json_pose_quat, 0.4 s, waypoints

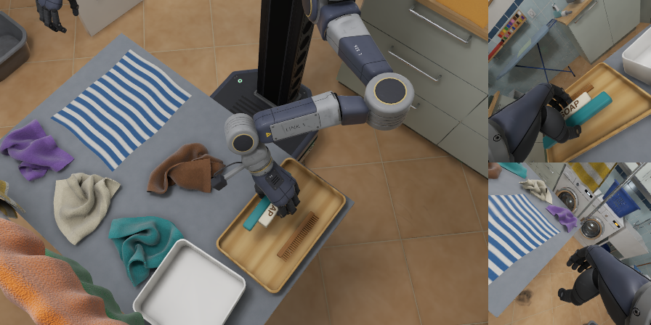R 418 -413 133, 0 0 -100, 99 17 0, 50, tips 15 15 125, 21 79 125, 4 79 125, -12 80 122, -27 82 109. L 494 369 107, 0 0 -100, -8 -100 0, 45, tips 15 -16 124, 21 -77 126, 4 -75 125, -12 -74 121, -28 -72 110. Base. Camera 766 494 1099, -30 -23 -93, -61 79 0
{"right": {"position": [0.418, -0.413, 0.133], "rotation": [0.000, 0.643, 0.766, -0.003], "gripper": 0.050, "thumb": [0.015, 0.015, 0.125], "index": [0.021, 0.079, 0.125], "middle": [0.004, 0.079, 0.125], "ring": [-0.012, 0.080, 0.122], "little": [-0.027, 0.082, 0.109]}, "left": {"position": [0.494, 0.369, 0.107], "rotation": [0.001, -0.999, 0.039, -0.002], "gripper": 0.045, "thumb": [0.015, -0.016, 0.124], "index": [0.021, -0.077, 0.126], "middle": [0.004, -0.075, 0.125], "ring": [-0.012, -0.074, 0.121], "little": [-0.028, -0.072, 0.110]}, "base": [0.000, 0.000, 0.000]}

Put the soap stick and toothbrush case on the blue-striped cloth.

{"right": {"position": [0.418, -0.413, 0.132], "gripper": 0.049}, "left": {"position": [0.481, 0.220, 0.130], "rotation": [-0.001, -0.967, 0.257, -0.001], "gripper": 0.030, "thumb": [0.016, -0.031, 0.122], "index": [0.021, -0.070, 0.125], "middle": [0.005, -0.069, 0.124], "ring": [-0.012, -0.072, 0.121]}}
